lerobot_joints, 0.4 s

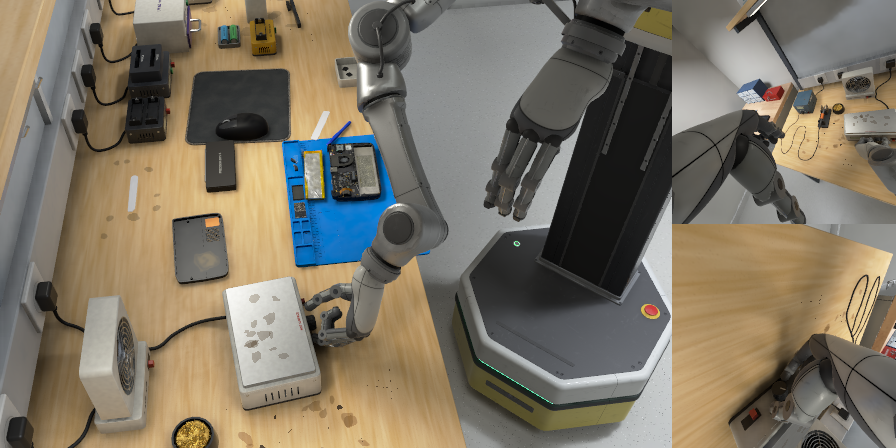R joints 58 31 -88 71 22 -60 3, 769 -221 31, 38 -77 -52, 56 64 -53, 21, tips 14 25 134, 16 77 136, 7 47 78, -11 44 70. L joints 93 42 -62 89 -114 88 -116, 669 26 433, 0 0 -100, -100 0 0, 104, tips 9 10 133, 25 -112 135, 6 -113 135, -11 -113 131. Torso joints 791. Camera 1283 232 1001, -53 -42 -73, -61 79 -1
{"right_j1.pos": 58.1, "right_j2.pos": 30.9, "right_j3.pos": -87.7, "right_j4.pos": 71.3, "right_j5.pos": 21.9, "right_j6.pos": -60.3, "right_j7.pos": 2.8, "right_grip.pos": 20, "right_thumb_x.pos": 14.3, "right_thumb_y.pos": 24.7, "right_thumb_z.pos": 134.4, "right_index_x.pos": 16.2, "right_index_y.pos": 76.8, "right_index_z.pos": 135.8, "right_middle_x.pos": 7.0, "right_middle_y.pos": 47.4, "right_middle_z.pos": 78.0, "right_ring_x.pos": -10.6, "right_ring_y.pos": 44.0, "right_ring_z.pos": 70.0, "left_j1.pos": 93.1, "left_j2.pos": 42.5, "left_j3.pos": -62.4, "left_j4.pos": 88.6, "left_j5.pos": -114.0, "left_j6.pos": 87.6, "left_j7.pos": -116.0, "left_grip.pos": 100, "left_thumb_x.pos": 8.8, "left_thumb_y.pos": 9.9, "left_thumb_z.pos": 133.1, "left_index_x.pos": 24.9, "left_index_y.pos": -112.5, "left_index_z.pos": 134.8, "left_middle_x.pos": 6.5, "left_middle_y.pos": -112.6, "left_middle_z.pos": 135.3, "left_ring_x.pos": -11.4, "left_ring_y.pos": -113.2, "left_ring_z.pos": 131.3, "t1.pos": 791.3}

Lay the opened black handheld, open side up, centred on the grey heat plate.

{"right_j1.pos": 56.0, "right_j2.pos": 35.9, "right_j3.pos": -83.9, "right_j4.pos": 86.8, "right_j5.pos": 17.5, "right_j6.pos": -70.1, "right_j7.pos": 11.1, "right_grip.pos": 20, "right_thumb_x.pos": 14.4, "right_thumb_y.pos": 24.3, "right_thumb_z.pos": 134.4, "right_index_x.pos": 16.3, "right_index_y.pos": 76.5, "right_index_z.pos": 135.8, "right_middle_x.pos": 7.0, "right_middle_y.pos": 47.5, "right_middle_z.pos": 79.8, "right_ring_x.pos": -10.6, "right_ring_y.pos": 43.7, "right_ring_z.pos": 71.6, "left_j1.pos": 93.1, "left_j2.pos": 42.5, "left_j3.pos": -62.3, "left_j4.pos": 88.6, "left_j5.pos": -114.0, "left_j6.pos": 87.6, "left_j7.pos": -116.0, "left_grip.pos": 100, "left_thumb_x.pos": 8.8, "left_thumb_y.pos": 9.9, "left_thumb_z.pos": 133.1, "left_index_x.pos": 24.9, "left_index_y.pos": -112.5, "left_index_z.pos": 134.8, "left_middle_x.pos": 6.5, "left_middle_y.pos": -112.6, "left_middle_z.pos": 135.3, "left_ring_x.pos": -11.4, "left_ring_y.pos": -113.2, "left_ring_z.pos": 131.3, "t1.pos": 791.2}
